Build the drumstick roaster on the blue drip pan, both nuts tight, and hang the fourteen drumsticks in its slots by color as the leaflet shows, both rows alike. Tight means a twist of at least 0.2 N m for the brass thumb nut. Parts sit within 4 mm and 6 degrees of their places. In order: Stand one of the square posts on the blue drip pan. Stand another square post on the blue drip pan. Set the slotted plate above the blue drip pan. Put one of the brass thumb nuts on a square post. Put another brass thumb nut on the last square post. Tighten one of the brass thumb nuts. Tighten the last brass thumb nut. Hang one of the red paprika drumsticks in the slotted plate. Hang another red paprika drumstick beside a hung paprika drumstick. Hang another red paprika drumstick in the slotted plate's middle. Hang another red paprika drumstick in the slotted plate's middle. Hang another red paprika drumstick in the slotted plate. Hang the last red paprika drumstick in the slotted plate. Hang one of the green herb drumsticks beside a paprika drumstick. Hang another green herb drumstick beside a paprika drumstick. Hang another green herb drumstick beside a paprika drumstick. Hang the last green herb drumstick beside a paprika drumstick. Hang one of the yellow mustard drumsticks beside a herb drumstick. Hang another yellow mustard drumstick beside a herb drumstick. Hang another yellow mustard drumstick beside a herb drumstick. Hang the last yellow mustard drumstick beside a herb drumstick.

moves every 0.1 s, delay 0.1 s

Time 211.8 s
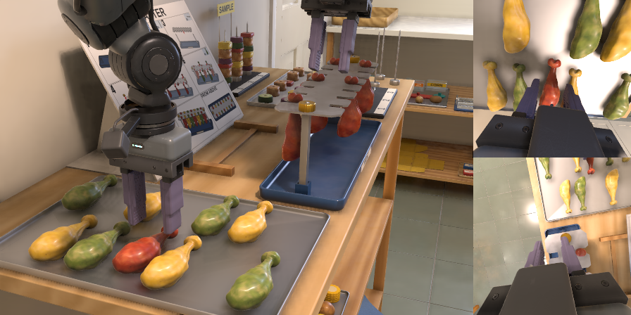C522 R533546451488594468407500536032e541470548 L472589410500600500590500456045e477476349

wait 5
R499500499
hold
R500500500
hold
L500501500500500500495
L500504499500501500500
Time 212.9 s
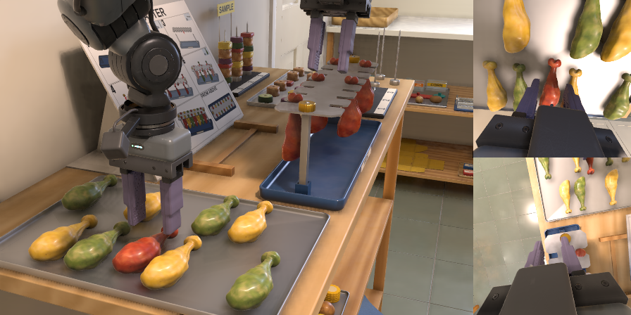C522 R532546450488594468407500536032e541470548 L472589410500600500590500456045e477476349

L500508499
L500512500
L500513500
L500514499
L500512499
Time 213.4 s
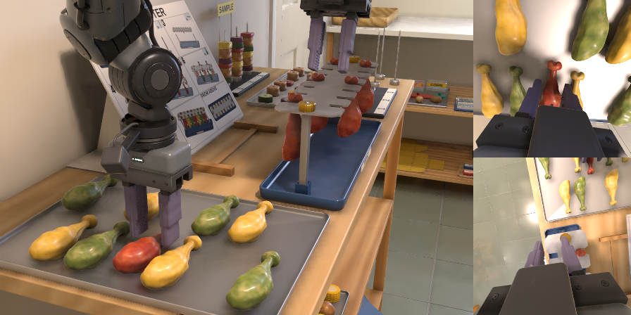C522 R532546450488594468407500536032e541471548 L472596410500600500589500455040e478479351

L501508500
L500504501
hold
hold
hold
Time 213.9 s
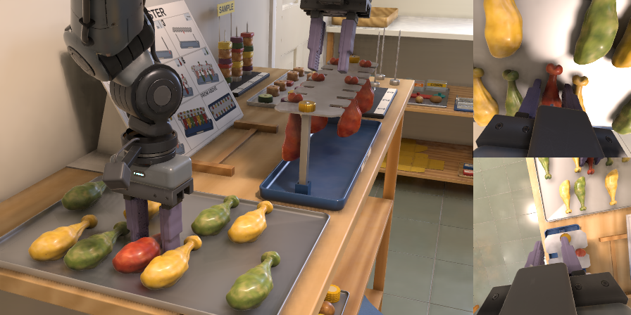C522 R532546450488594468407500536032e541471548 L472598410500600500589500455040e478480352

L500500500500501500496
hold
L500500500500500500496
hold
L500500500500500500496
hold
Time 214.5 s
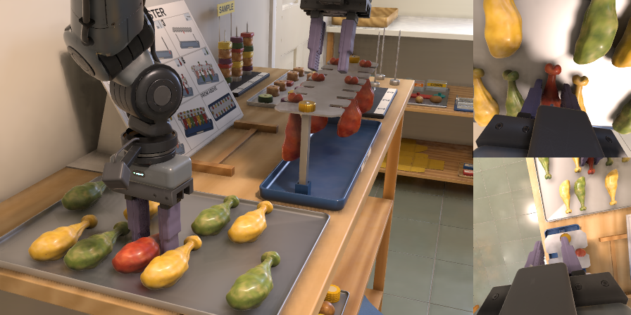C522 R532546450488594468407500536032e541471548 L472598410500600500589500454036e478480352

L500500500500500500496
hold
L500500500500500500496
hold
L500500500500500500496
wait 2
L500500500500500500505
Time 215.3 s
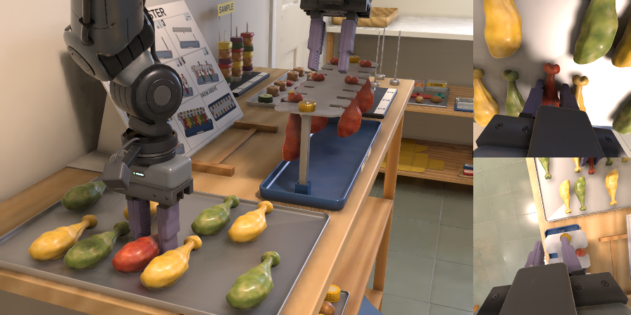C522 R532546450488594468407500536032e541471548 L472598410500600500589500454032e478480352

hold
hold
L500498500
L500494500
L500489500
L500486500
